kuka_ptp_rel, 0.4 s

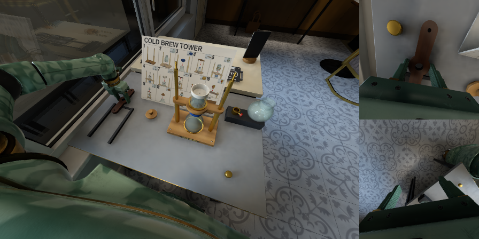R joints 145 71 -119 99 -118 123 -80, 477 -432 277, -1 -1 -100, -90 44 1, 98. L joints 79 72 -83 86 108 -86 44, 493 489 15, 0 0 -100, 8 -100 0, 51. Torso joints 210. Base. Head 22 57. Camera 190 27 510, 51 21 -84, 38 -92 0

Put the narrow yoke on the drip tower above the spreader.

L: PTP_REL {A1 2.48, A2 1.70, A3 1.17, A4 2.95, A5 2.23, A6 -4.34, A7 1.64}
L: GRIP(40.9)
